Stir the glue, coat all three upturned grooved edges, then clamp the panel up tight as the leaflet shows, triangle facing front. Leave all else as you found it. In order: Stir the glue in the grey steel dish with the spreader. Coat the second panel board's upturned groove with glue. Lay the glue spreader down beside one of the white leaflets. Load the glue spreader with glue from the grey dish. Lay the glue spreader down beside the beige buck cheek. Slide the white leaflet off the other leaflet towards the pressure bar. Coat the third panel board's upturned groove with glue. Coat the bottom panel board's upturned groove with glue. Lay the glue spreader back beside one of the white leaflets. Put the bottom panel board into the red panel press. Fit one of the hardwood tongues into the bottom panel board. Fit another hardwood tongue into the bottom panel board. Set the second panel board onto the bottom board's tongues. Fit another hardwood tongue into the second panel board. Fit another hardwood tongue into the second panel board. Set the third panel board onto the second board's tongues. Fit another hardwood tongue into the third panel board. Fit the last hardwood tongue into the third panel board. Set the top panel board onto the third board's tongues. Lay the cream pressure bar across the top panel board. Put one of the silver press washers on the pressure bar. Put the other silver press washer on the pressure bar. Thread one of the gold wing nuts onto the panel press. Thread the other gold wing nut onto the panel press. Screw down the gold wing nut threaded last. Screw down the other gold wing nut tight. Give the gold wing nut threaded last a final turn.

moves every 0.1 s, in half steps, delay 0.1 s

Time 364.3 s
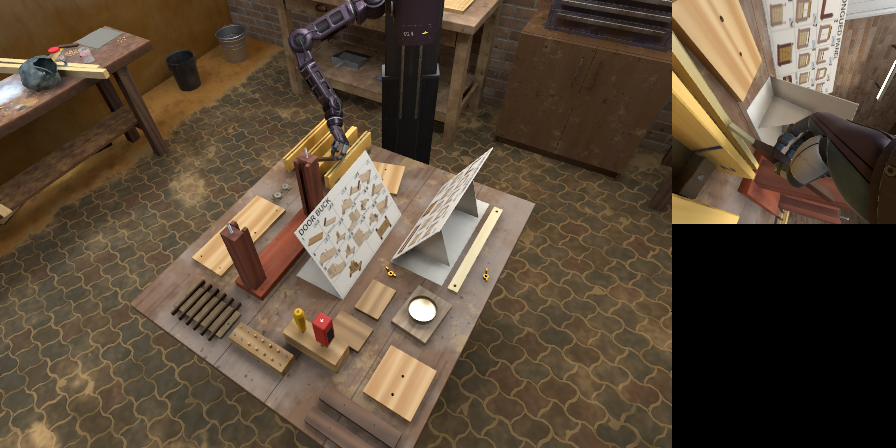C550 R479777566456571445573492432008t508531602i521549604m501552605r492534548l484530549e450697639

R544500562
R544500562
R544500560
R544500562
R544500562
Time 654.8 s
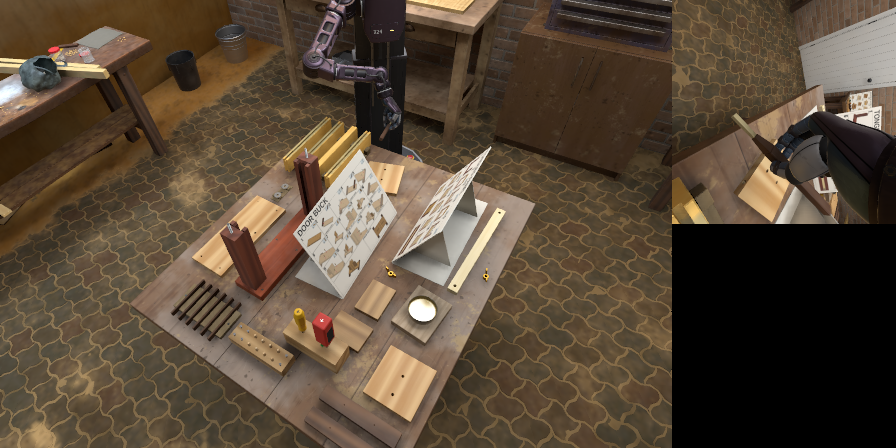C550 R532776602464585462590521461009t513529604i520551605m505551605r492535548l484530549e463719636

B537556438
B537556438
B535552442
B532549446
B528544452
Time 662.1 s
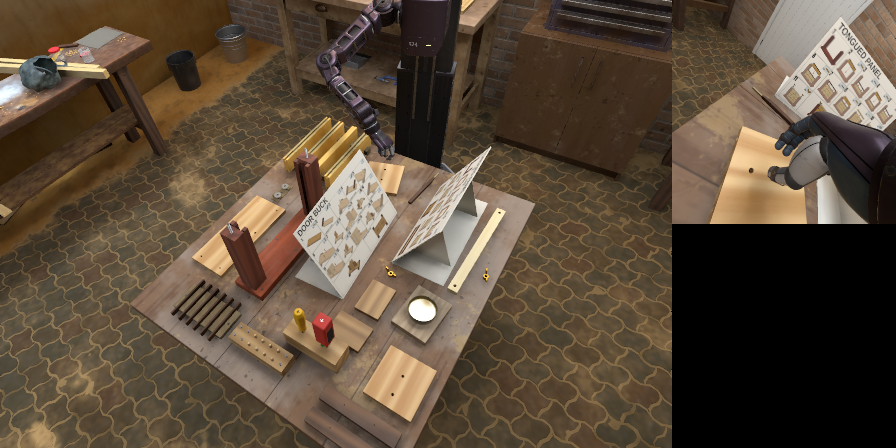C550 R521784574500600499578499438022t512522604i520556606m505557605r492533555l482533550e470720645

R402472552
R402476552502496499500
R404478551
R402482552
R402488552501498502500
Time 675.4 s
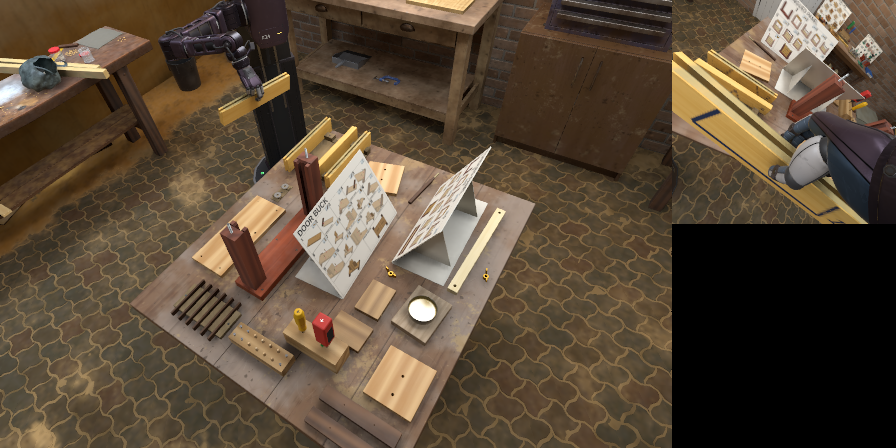C550 R405725596483597516568523431019t512523604i520555605m505555605r492533549l484530549e332686625

B523440533
B524439534
B524439535
B525438535
B525437536
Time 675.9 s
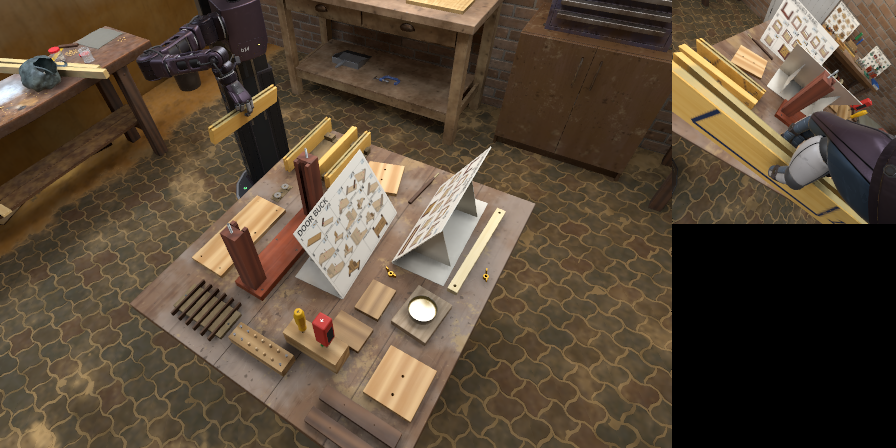C550 R397725570481597514577523441019t512523604i520555605m505555605r492533549l484530549e321686585

B525436536
B525436536
B525435536
B525437535
B524439535
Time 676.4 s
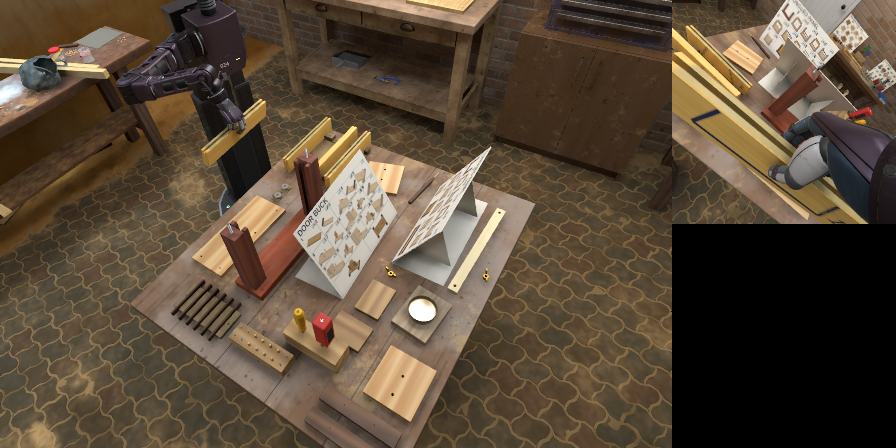C550 R393725544479597511584523451019t512523604i520555605m505555605r492533549l484530549e316686549

B523441534
B523442533
B522444531
B521445530
B520448529
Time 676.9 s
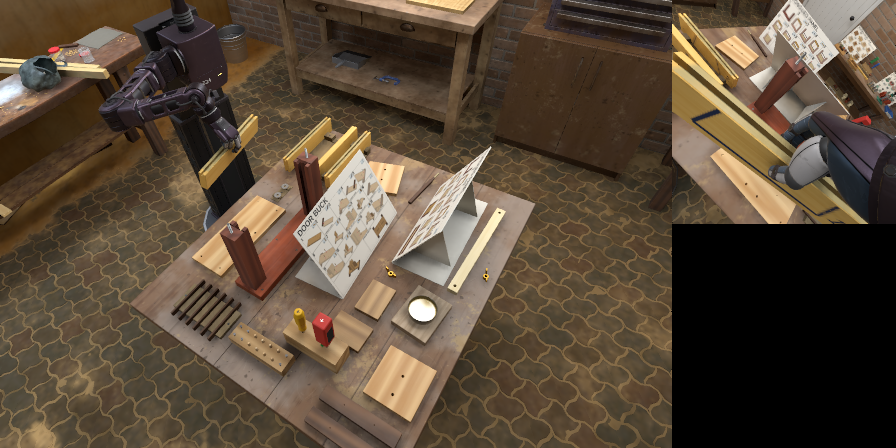C550 R393725523478597509589524461019t512523604i520555605m505555605r492533549l484530549e315686522

B519451528
B517455526
B516459523
B515462521
B513465519
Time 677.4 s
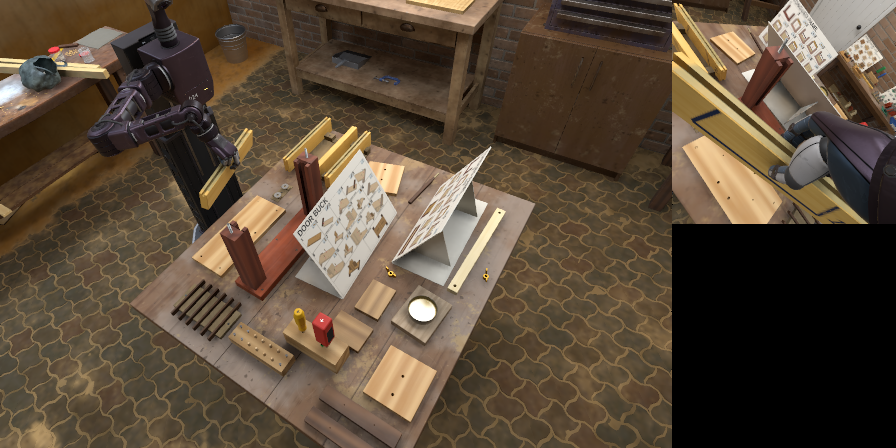C550 R395725503477597507592524470019t512523604i520555605m505555605r492533549l484530549e318686495

B511469517
B509474515
B508479512
B506484509
B505488507
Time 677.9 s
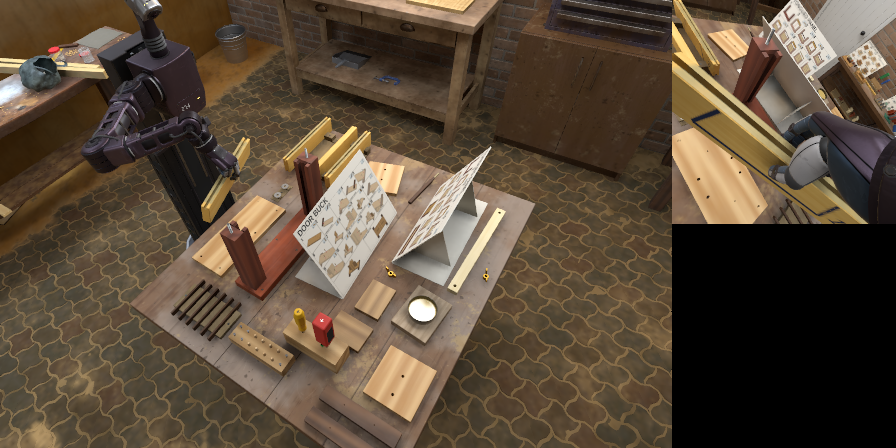C550 R396725491477597505594524476019t512523604i520555605m505555605r492533549l484530549e320686478

B503493504
hold
hold
hold
hold
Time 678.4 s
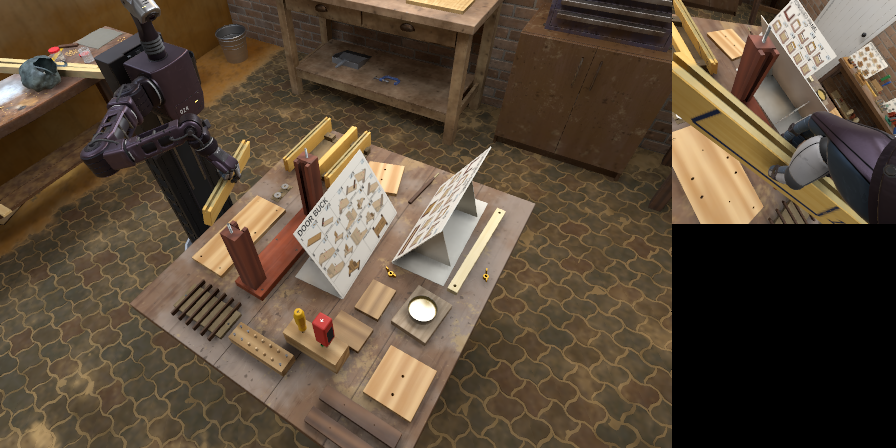C550 R397725489477597505594524477019t512523604i520555605m505555605r492533549l484530549e321686475

hold
R532476500495510493500e519476503
R565456500491520484500e540450510
R587444506490524480500e554430517
R587448508491524482500e556430523
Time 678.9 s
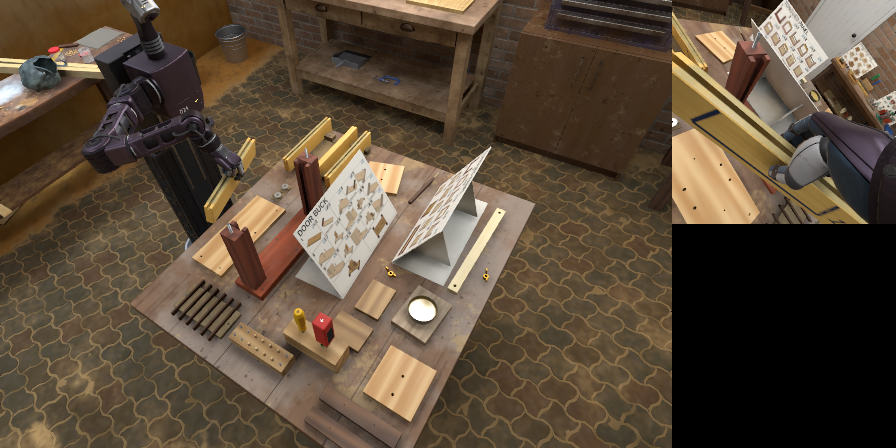C550 R405720488484599503593517468019t512523604i520555605m505555605r492533549l484530549e328678476

R584462490493526483500e559450524
R582480469496528484500
R578496452496528484500
R570504448495526487500
R546516464496518491500
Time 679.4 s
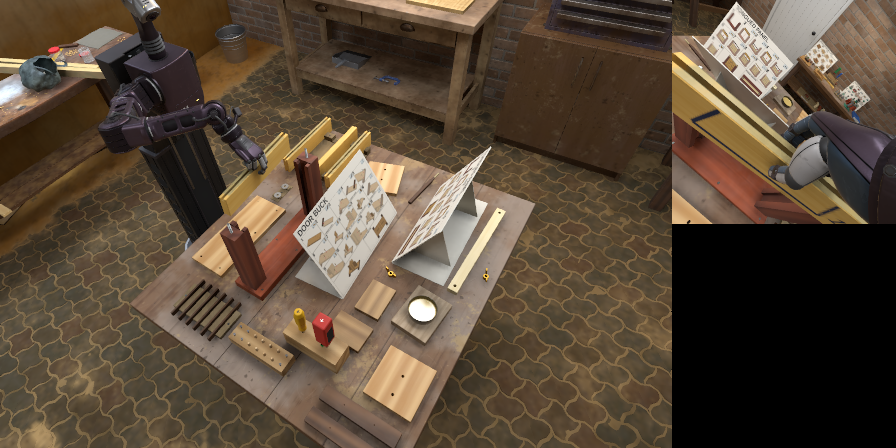C550 R425714483496600502586504450019t512523604i520555605m505555605r492533549l484530549e340673481

R521526487
R502522499497502497500
hold
hold
hold
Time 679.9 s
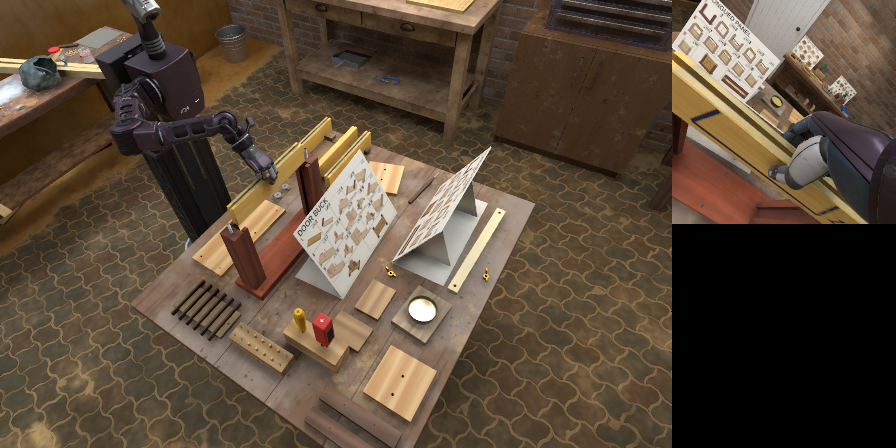C550 R431719478500600499582499443019t512523604i520555605m505555605r492533549l484530549e344676482

hold
hold
hold
R498496505
hold
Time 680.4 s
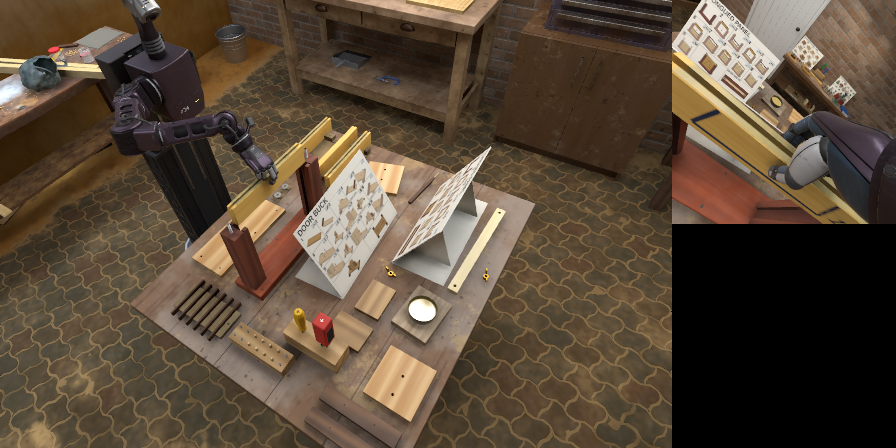C550 R431719478500600499582499443019t512523604i520555605m505555605r492533549l484530549e344676482

hold
hold
R500502504
R500508504502498499500
R500514504
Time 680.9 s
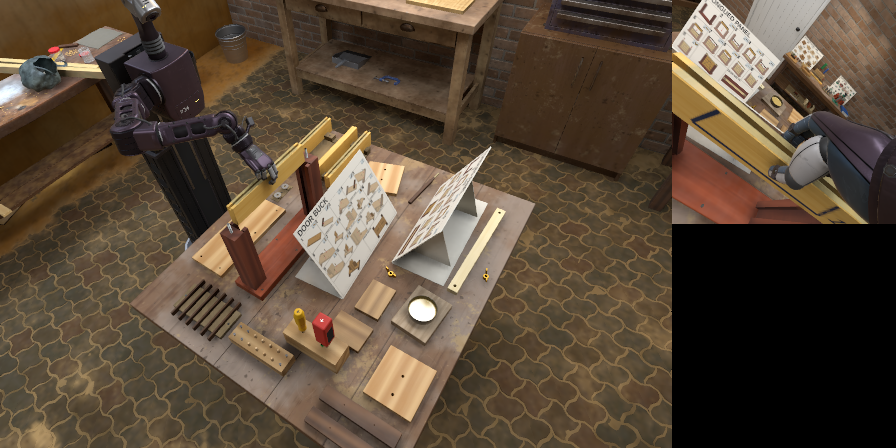C550 R431719478500600499582499443019t512523604i520555605m505555605r492533549l484530549e344676482

R501514502
R501514504
R500514504
R498514505e500498500
R497514503
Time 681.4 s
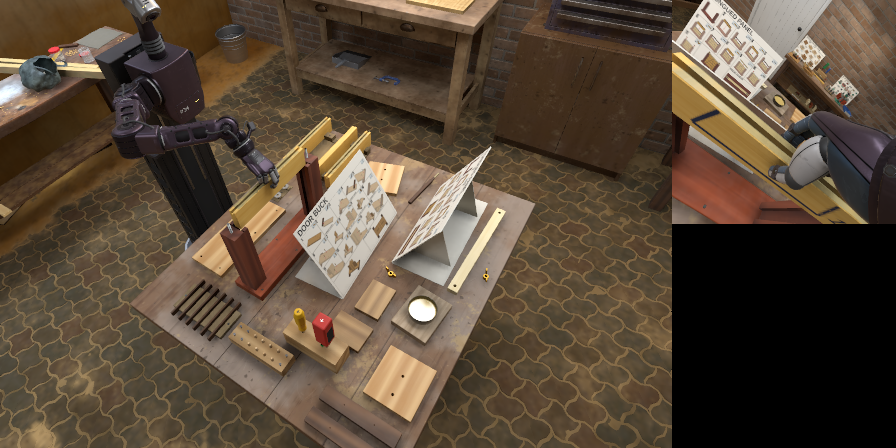C550 R431724478501600500583500444019t512523604i520555605m505555605r492533549l484530549e344678481

hold
hold
hold
R500508504
R501522504
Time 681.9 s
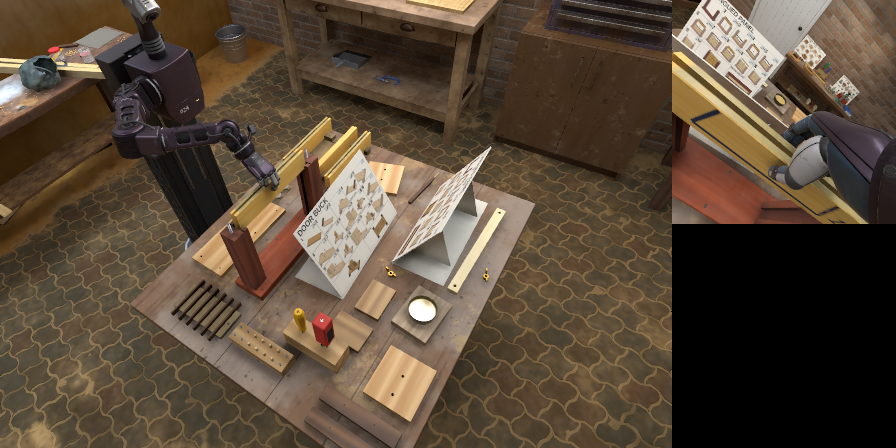C550 R431726478501600500583500444019t512523604i520555605m505555605r492533549l484530549e344678481

R501544502501500502500
R499558503
R499572503
R499576503
R500578504
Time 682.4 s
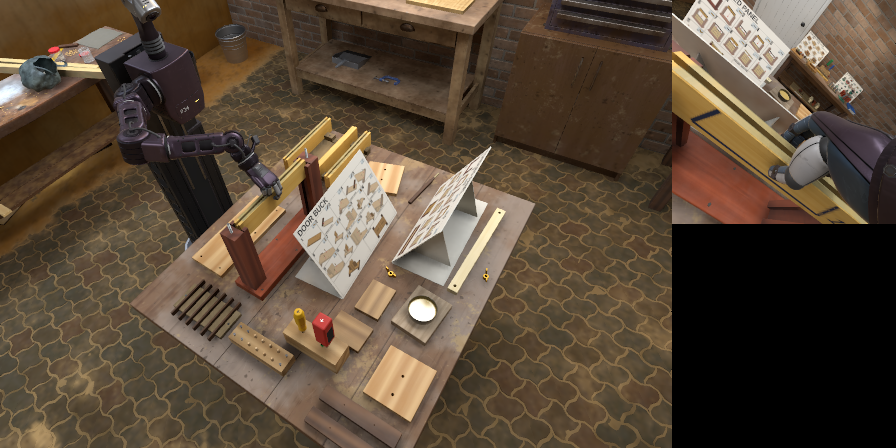C550 R431738478500600501583501444019t512523604i520555605m505555605r492533549l484530549e345684481

R500576504e507534501
R497578503
R499576503
R497578503
R500576504
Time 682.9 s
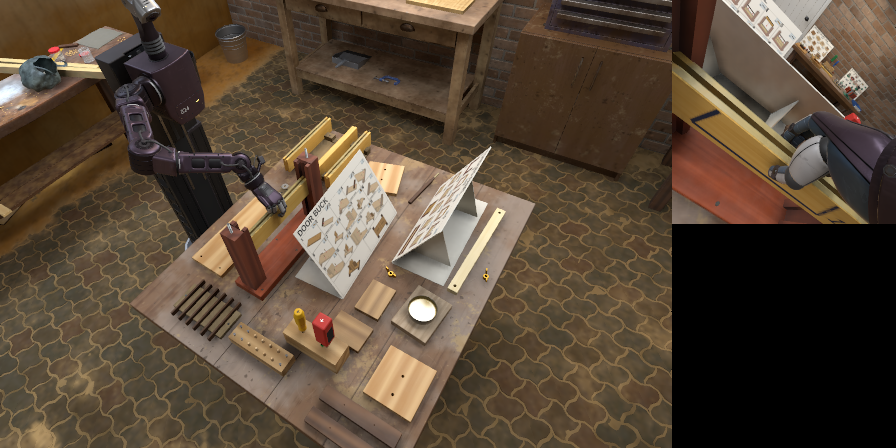C550 R431758478500600501583501444019t512523604i520555605m505555605r492533549l484530549e348694481

R499578503
R499576503e513542512
R499576503e517542515
R499572503e515542516
R500558504e510538513
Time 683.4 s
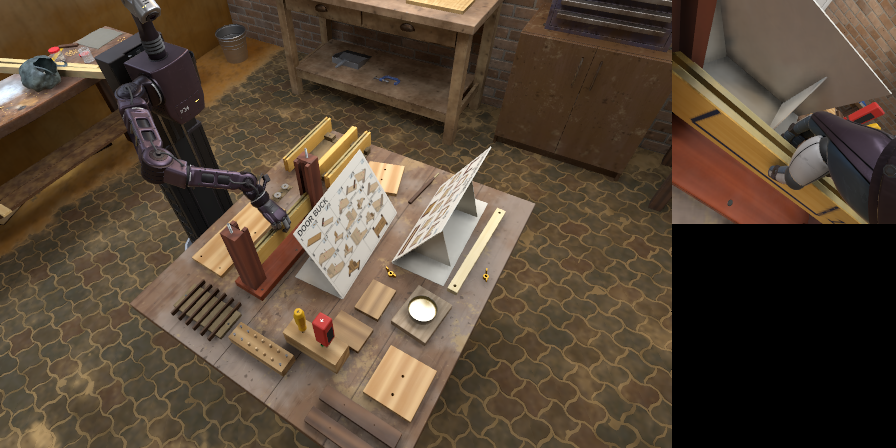C550 R431780478500600501583501444019t512523604i520555605m505555605r492533549l484530549e352708485

R499538503e504526509
R499520503499500498500e507514506
R499514503
R499510503
R499510503
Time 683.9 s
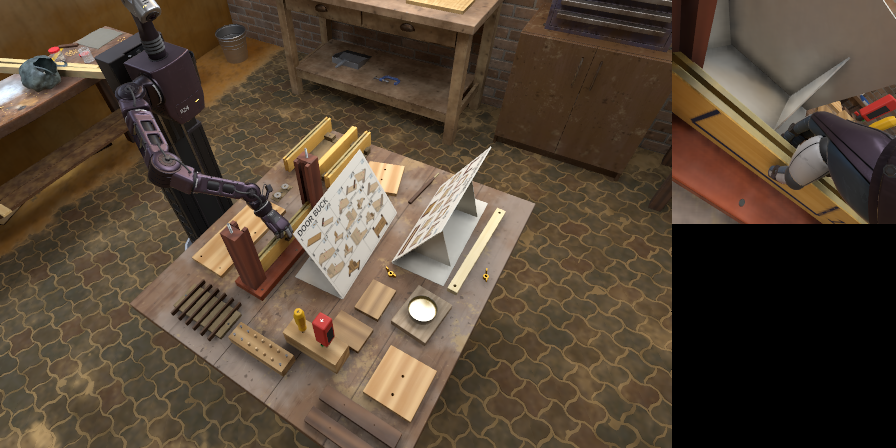C550 R431789478500600501583500444019t512523604i520555605m505555605r492533549l484530549e353711486

R499504503
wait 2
R499502503t502522492i498488496m500489495l500500501
Rt501508498i499496499m500496499l500500501
Rt500499500i500501500m500501500l501500500
Rt500497500i500503500m500503500l500500499
R499502503t500496500i500505500m500505500
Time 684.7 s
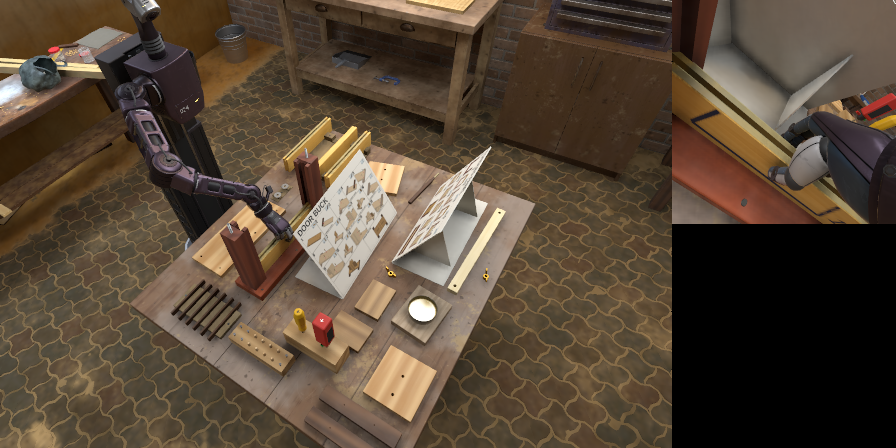C550 R431790478500600501583500444021t512522604i520555605m505556605r492533549l484530549e353713487

Rt500492500i500509500m500509500r500500502l500501500
Rt501494500i500507500m500506500r499501504l500502501
Rt501497500i500503500l499502501
Rr500500503l499502501
Rr500500502
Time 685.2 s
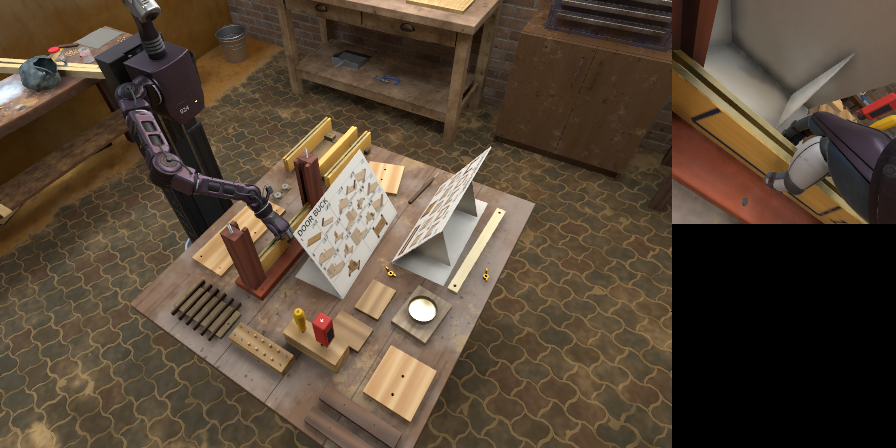C550 R431790479500600501583500444037t513515604i520564605m505564605r492534553l482532550e353713487

Rr500500502
hold
Rr500500501
Rr500500501
R499486503
R499462503
R494444500
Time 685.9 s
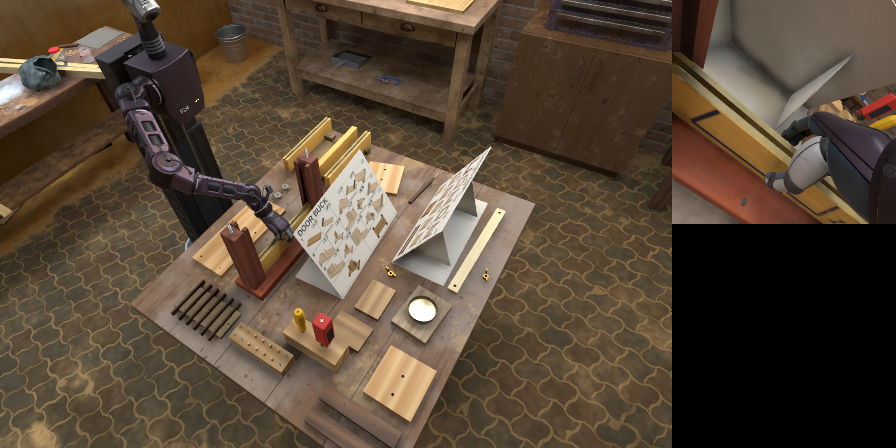C550 R431789478500600500583500444037t513515604i520564605m505564605r492534555l482532550e353712487

R481440501
R454446497
R418456494
R392466488498498501500e398466461
R381472483
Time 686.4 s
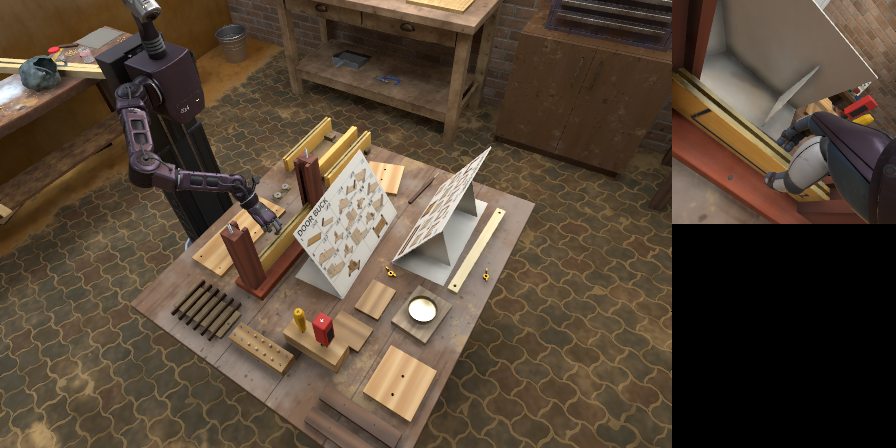C550 R420776477501600500583500444037t513515604i520564605m505564605r492534555l482532550e342705480

R382480474
R384490465
R390502452
R398514440
R407526430
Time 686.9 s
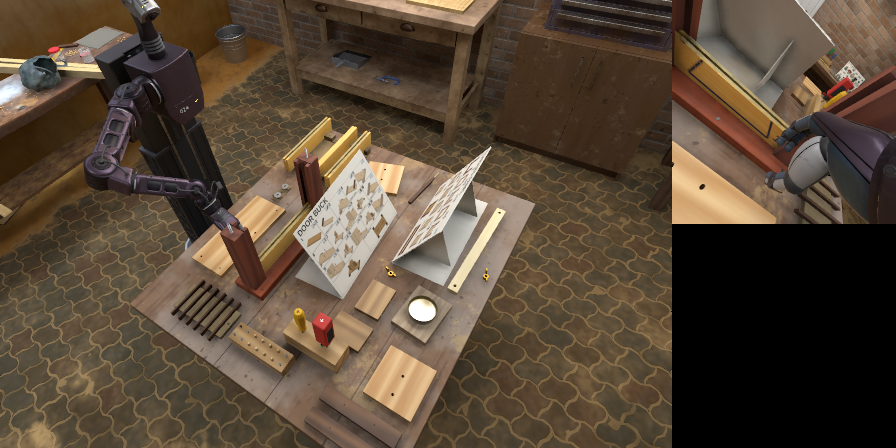C550 R389774466501600499583499444037t513515604i520564605m505564605r492534555l482532550e309699475

R417538421e445496507
R426546418502502499500e470500506
R430550418
R427550421501500502500
R423548427
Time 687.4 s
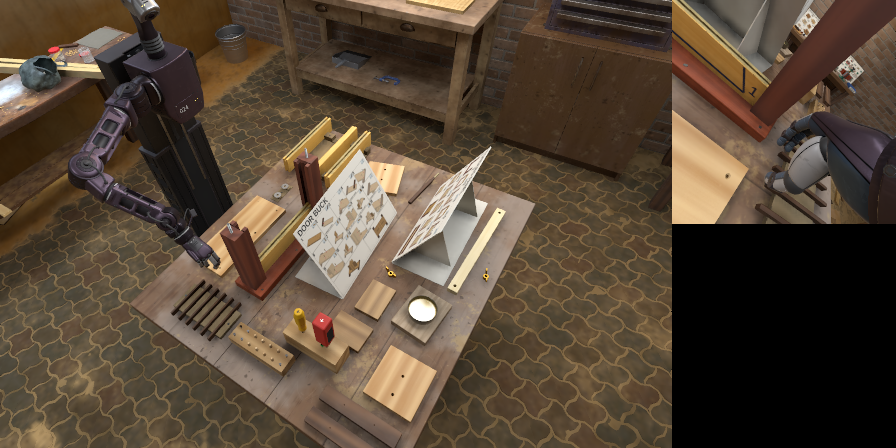C550 R371784447501600501583500444037t513515604i520564605m505564605r492534555l482532550e301700476

R427542437e502510499
R435532451e494516502
R446524463498500501500e485526506
R449520469
R461514479
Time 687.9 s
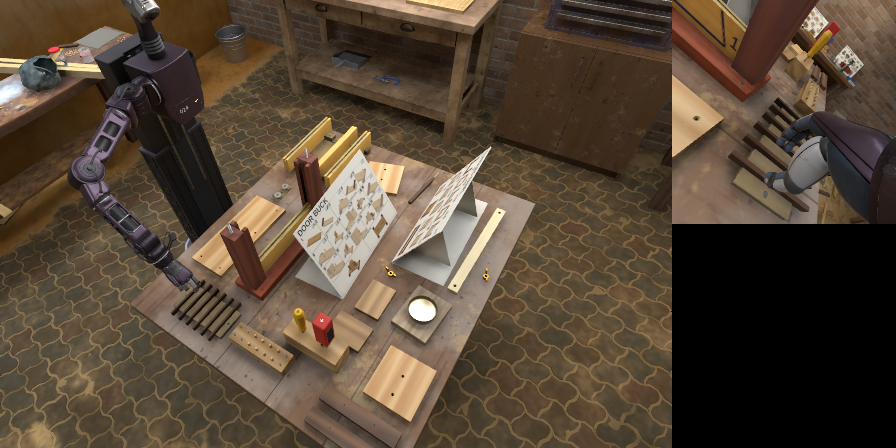C550 R355793433500600501583500444037t513515604i520564605m505564605r492534555l482532550e300702477

R479506491
hold
hold
hold
R501498504
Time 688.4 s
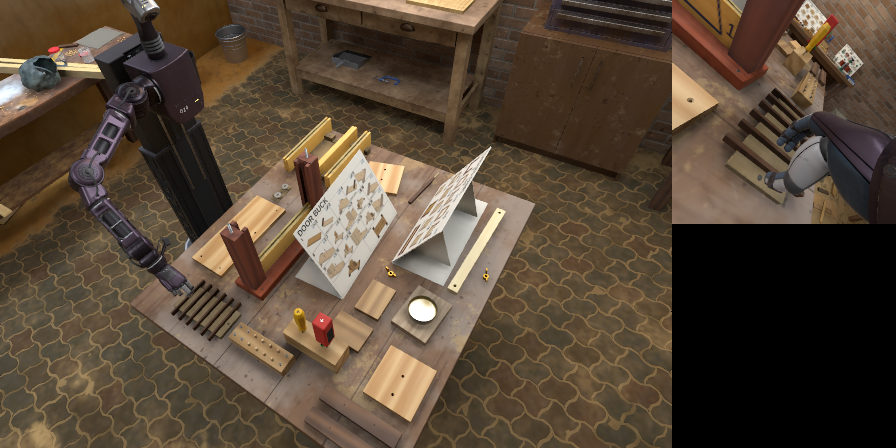C550 R351795431500600500583500444037t513515604i520564605m505564605r492534555l482532550e297706478

Rt500501500i500498500m500499500
R499504503t500505500i500494500m500495500
R497516499
R497524497t500504500i500495500m500495500
R497528499t500504500m500496500
R501526502t500504499i500497499m500498499
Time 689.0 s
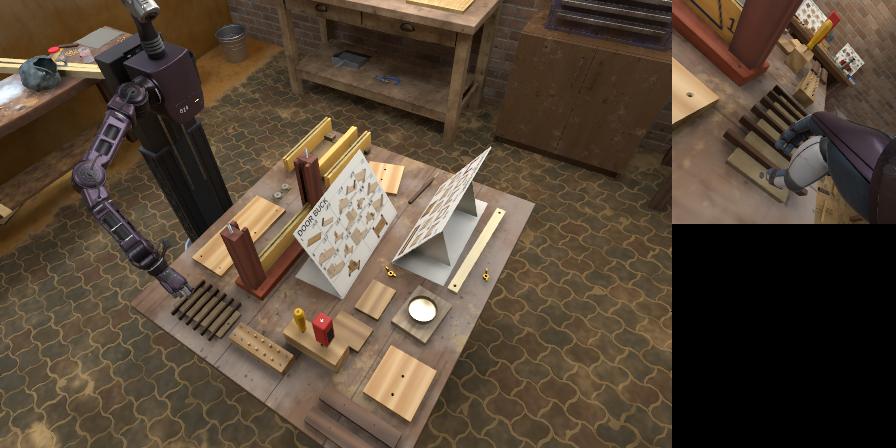C550 R351798430500600501583501444027t513519604i520558606m505559605r492534555l482532550e297709478

R501526504t501518495i499490497m500492497r500500498l500501498
R501520504t500506499i499496499m500497499r500500499l500501500
Rt501514496i499493498m500492498r500500498l500500498
Rt499492503i501506502m500503502r500500501l500500501
Rm500504502
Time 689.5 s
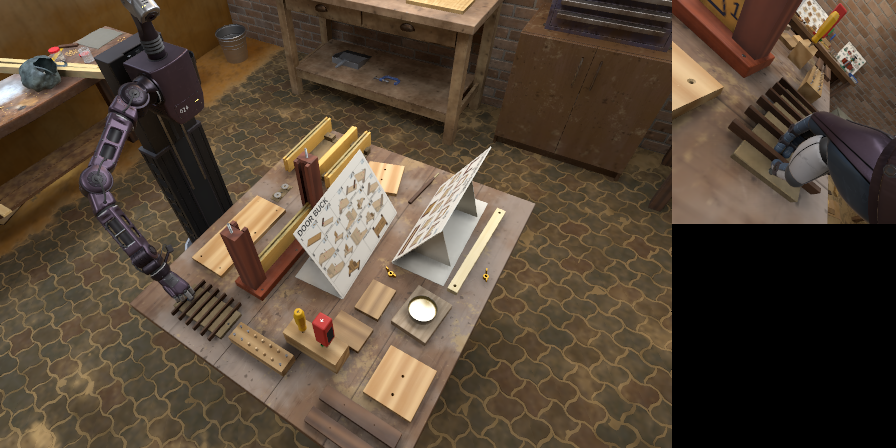C550 R351803430500600501583501444008t513531602i519550604m505552603r492534554l482533549e299715480

Rt499488503i501506502
Rt500495501
hold
hold
R503498501t500501500
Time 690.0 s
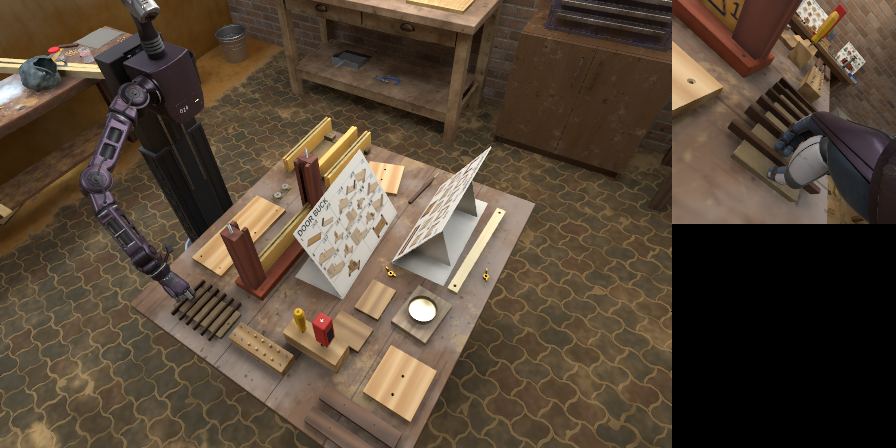C550 R351803430500600500583500444022t513522605i520556606m505556605r492534555l482533550e299715479

Ri499500500
hold
hold
Rt500506500i500493500m500495500
hold
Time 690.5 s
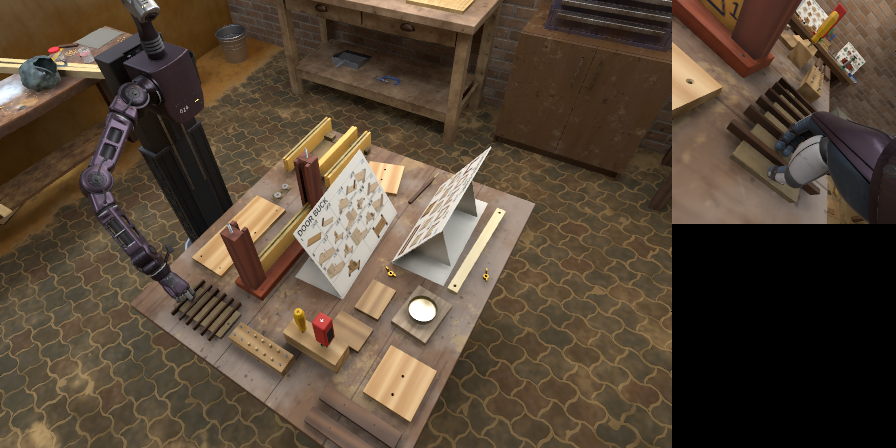C550 R351803430500600500583500444021t513523605i519556606m505556605r492534555l482533550e299715479

Rt500506500i500493500m500495500
Rt500506500i500492500m500495500
Rt500506500i500493500m500495500
Rt500506500i500493499m500495500
Rt500501499i500496498m500494499
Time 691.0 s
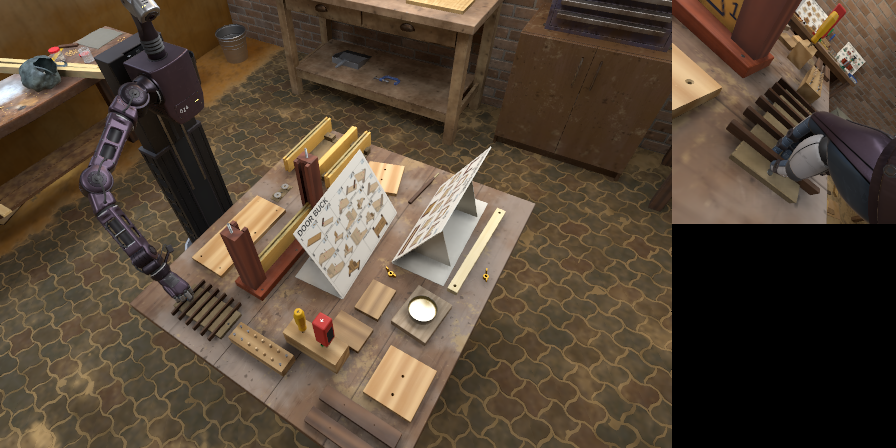C550 R351803430500600500583500444005t513530606i520547607m505548606r492534555l482533550e299715479

Rt500507498i499494498m500498499
Rt501512496i498492497m500497498r500500499l501500499
Rt502518494i498491497m500497497r500500497l501500498
Rm500496498
Ri497490497l500500498
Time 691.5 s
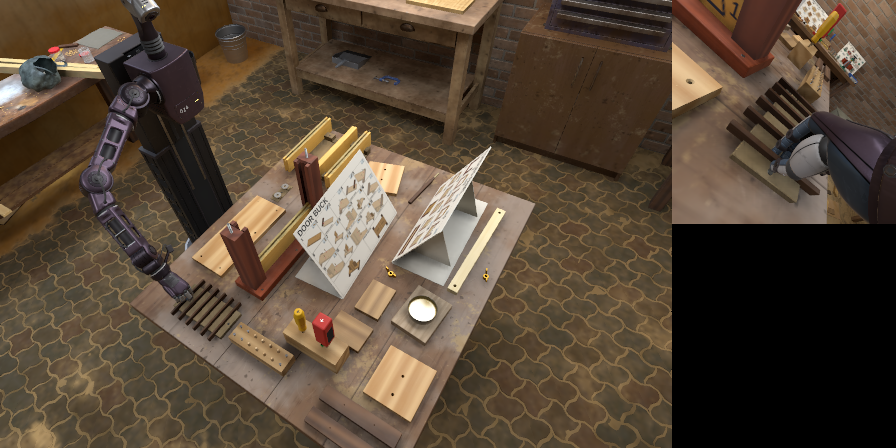C550 R351803430500600500583500444003t513531605i521546606m505546605r492534554l482533549e299715479

Rt501515495m499495498r500500498l500500498
Rr500500498
hold
Rr500500498l501500499
Rt501513495i499494498l501499500
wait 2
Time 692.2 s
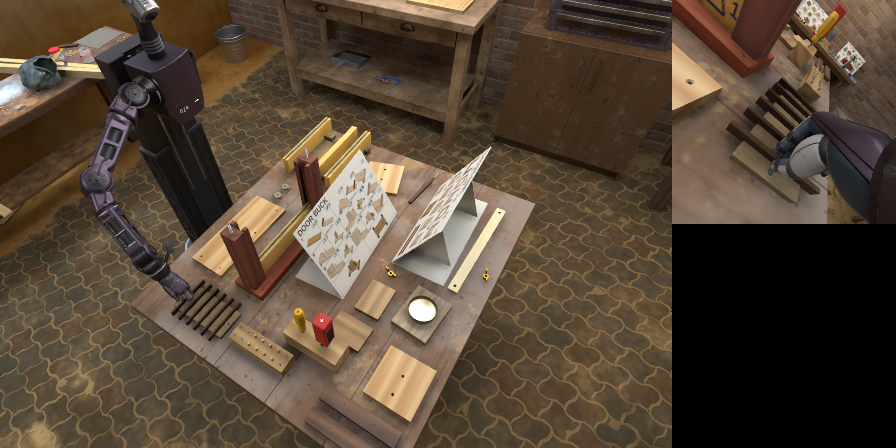C550 R351803430500600500583500444003t512531605i520545606m505546605r492534550l483533546e299715479

Rl501499501
hold
Rt502513496i499497499
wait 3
R501474504
R505454507
R516450513498500501500
R529462525
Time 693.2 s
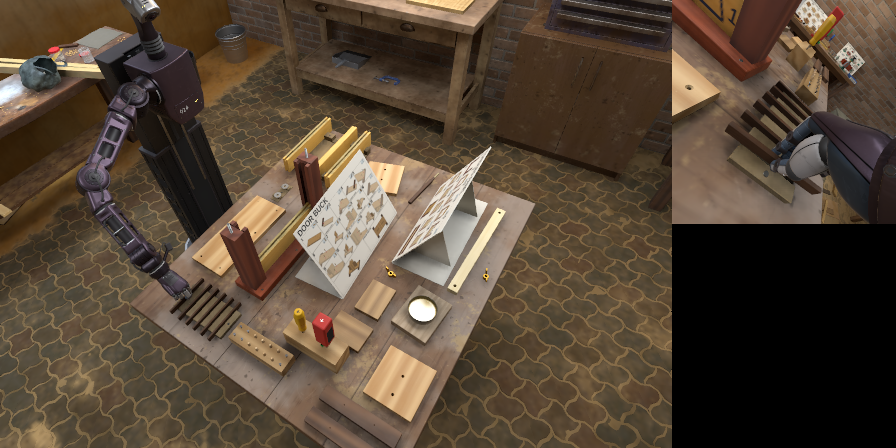C550 R351798430500600500583500444003t513530605i520545606m505546605r492534550l483532547e298708478

R539470532e515456490
R541472537
R546472544
R549472547
R554470549
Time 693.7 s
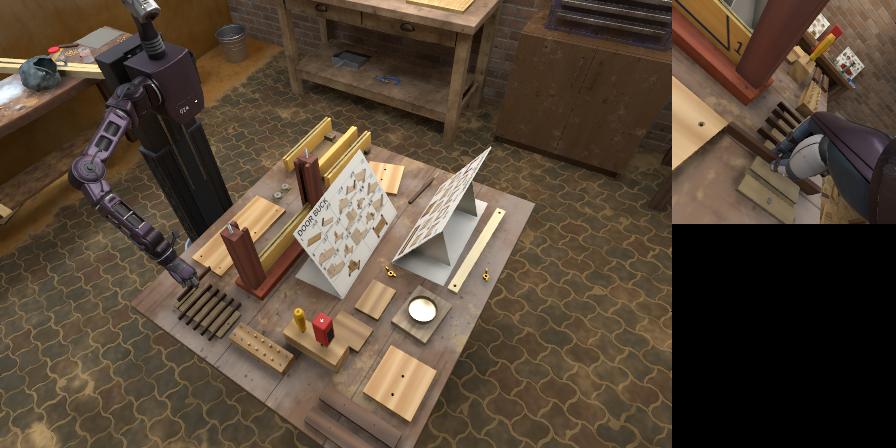C550 R360791437499600500583500445003t513530605i520545606m505546605r492534550l483532547e300702477

R563464561
R574460572
R579458578
R580460580e536494492
R580464580503500501500
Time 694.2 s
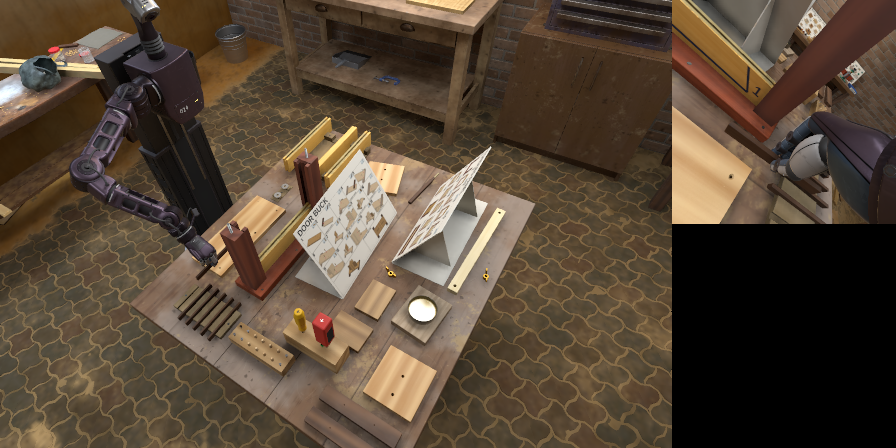C550 R378782454499600500583500444003t513530605i520545606m505546605r492534550l483532547e303703476

R583468577
R589474576
R594480572
R599486564
R603492558e599510510
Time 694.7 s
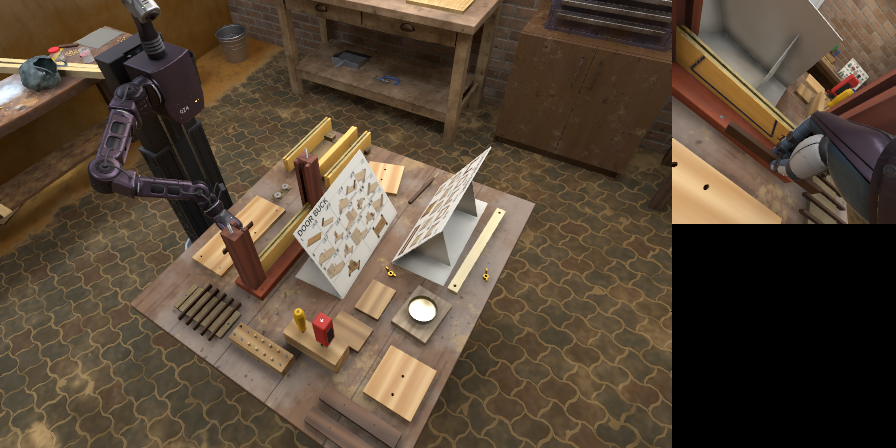C550 R397775471499600501583501444003t513530605i520545606m505546605r492534550l483532547e317704475

R605496553501500497500e602510517
R608496549e603510525
R607498546499500498500e604512534
R607500546e598512540
R598504545e591514545
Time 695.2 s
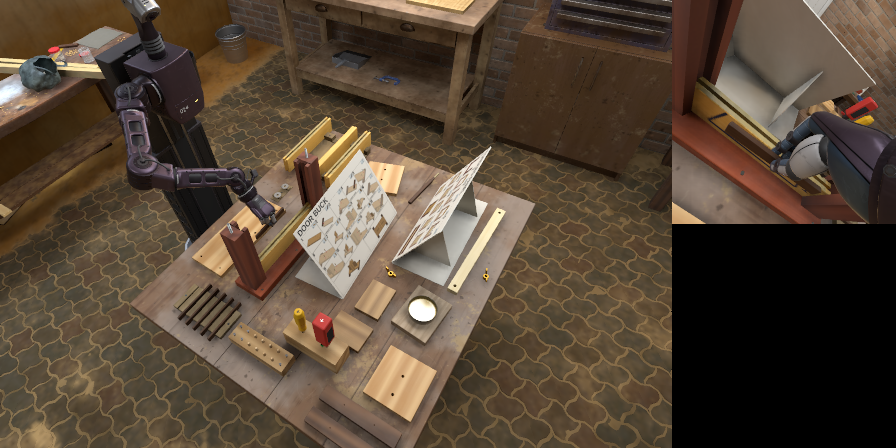C550 R426774485499600501583501444003t513531605i520545606m505546605r492534550l483532547e348707483

R584508544e577518547
R558516542e557520540
R533518534e533518528
R513512521e514510514
R504502509499500498500e506502504
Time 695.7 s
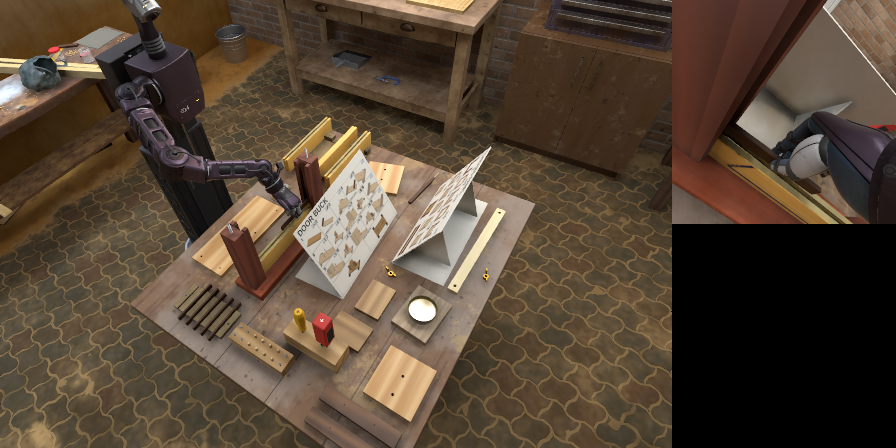C550 R442778495499600501583501444003t513531605i520546607m505546605r492534550l483532547e361711491

R499500503
hold
hold
hold
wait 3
R497506503497502493500
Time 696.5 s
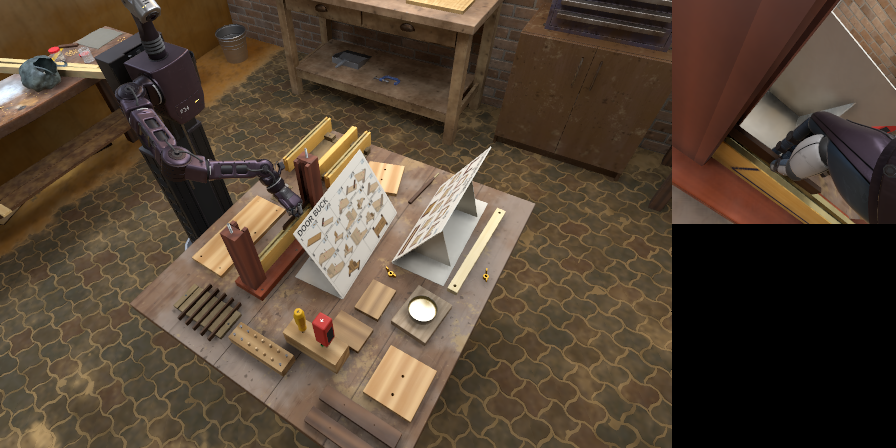C550 R442778495500600501583500444003t513531605i520546607m505546605r492534550l483532547e361711491

R495510504497504488500
R495512504498504490500
R499508503
R499508503499500498500
R500506504
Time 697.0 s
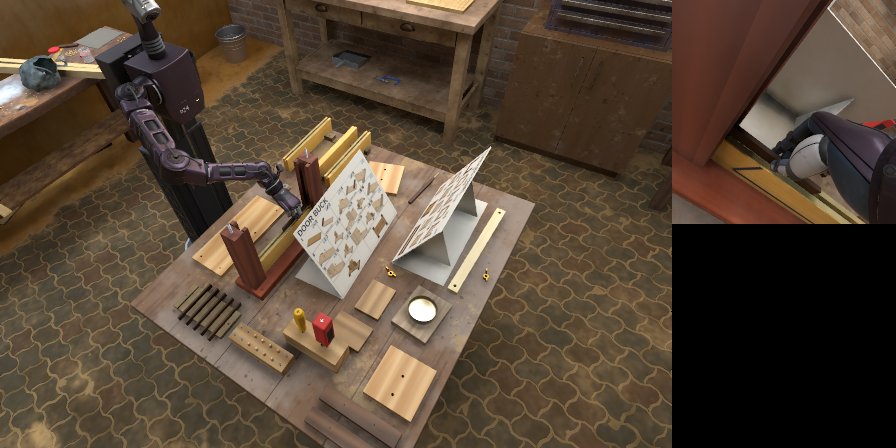C550 R442780495506600500582495442003t513531605i520546607m505546605r492534550l483532547e359713491

R499508503
R499506503
R499504503
hold
hold
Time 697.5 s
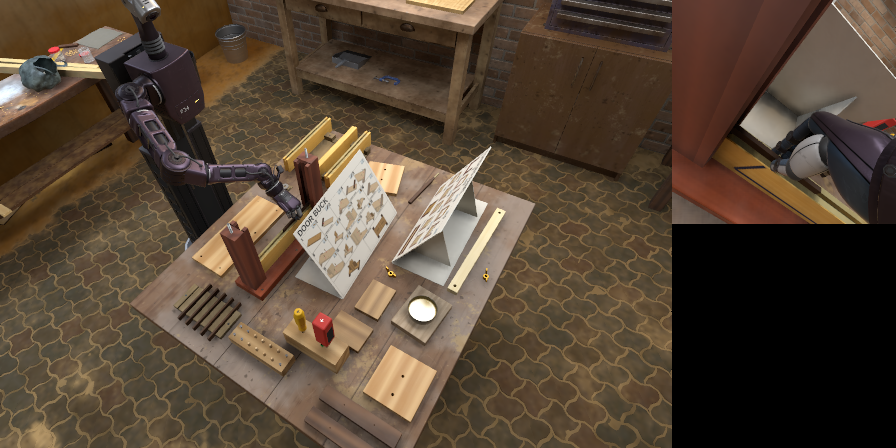C550 R442782495506600500582495443003t513531605i520546607m505546605r492534550l483532547e359714491

Rt501506498i500498499m500497499
Rt500499500i500501500m500499500
Rt500498500i500502501m500502500
Rt500496500i500505501m500505500
Rt500491499i499513499m500511499r500500501l500500501
Ri499514499m500509500r500500502
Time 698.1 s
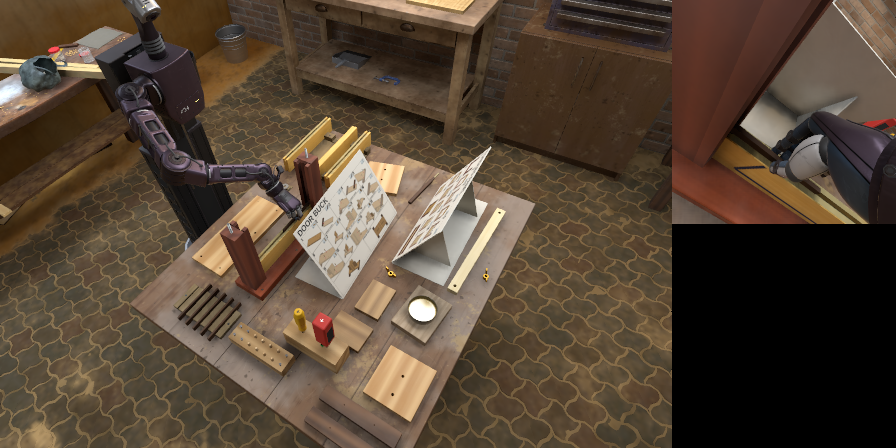C550 R442782495506600500582495443007t512528605i520548607m505549605r492534550l483532547e359715491

Rt500496500i499508499m500505500
Ri500501499r500500502l500500501
Rt500501500
Rr500500502
Ri500499500l500501501
Rm501499500r500500502
hold
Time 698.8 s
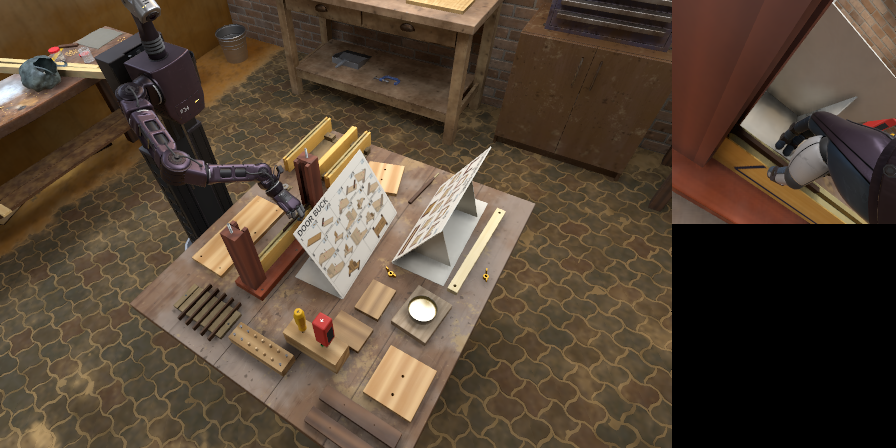C550 R442782495506600500582495443022t512522605i520557605m505556605r492533554l482532549e359715491

R499496503l500500501
R498476501r499500501l500500501
R492456497
R465448477r500500501e462462466
R433454458499498503500
R409462446
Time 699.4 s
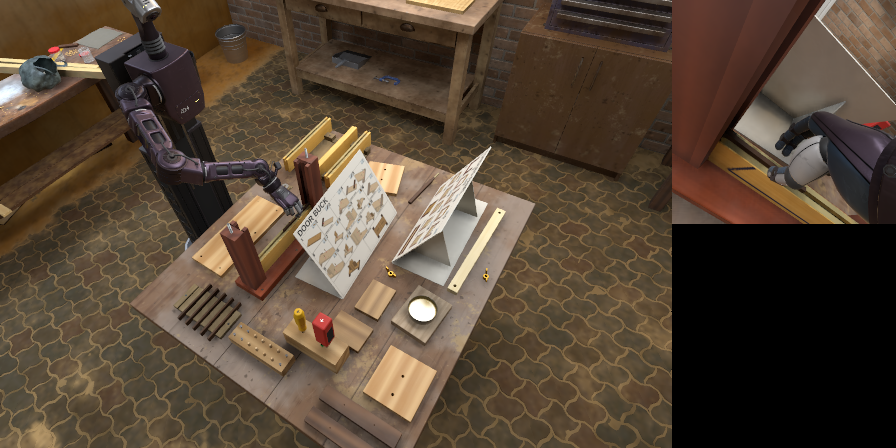C550 R438774492506600499582494443022t512522605i520556605m506556605r492533556l482532550e352708485

R399468448500498504500
R393482459
R390498467e400484471
R394520467499500503500
R399534459
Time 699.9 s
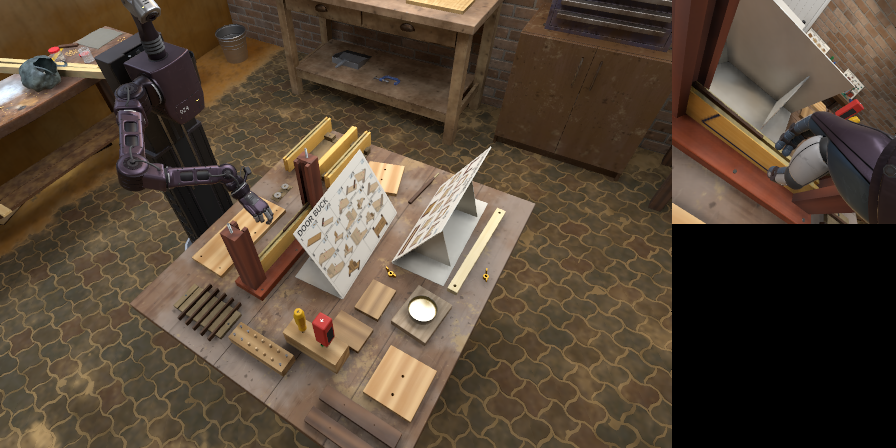C550 R415769481505600499582496444022t512522605i520556605m506556605r492533556l482532550e332704477

R408544449
R414546437501500502500
R420546431
R423544425501500502500
R426538422501500502500e460494503
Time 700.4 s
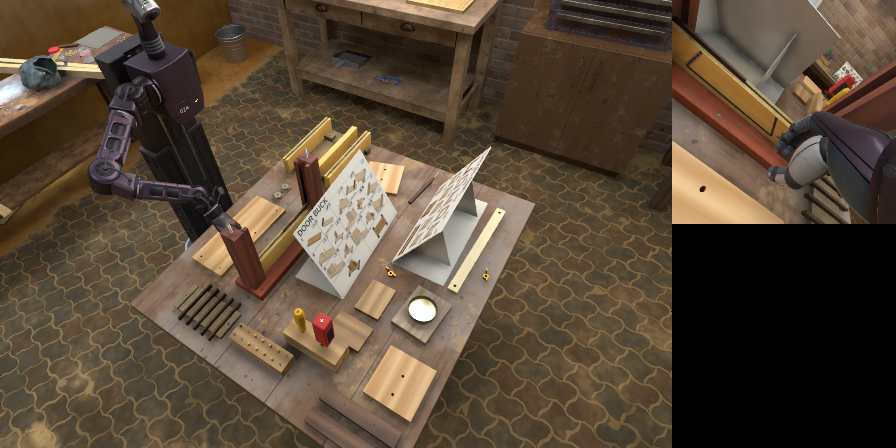C550 R392780467503600499583497444022t512522605i520556605m506556605r492533556l482532550e312705475

R426534418e468490502
R427530415501500502500
R430530418
R445520432501500502500
R456514449
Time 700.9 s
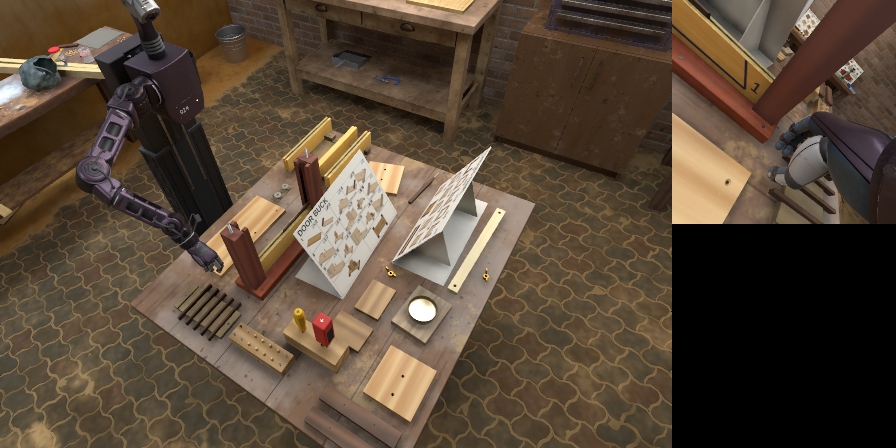C550 R373790444502600500583499444022t512522605i520556605m506556605r492533556l482532550e304703476

R467510460
R468512463499500503500e518496497
R469510461e509504501
R469508461e491522506
R470508463e482536509
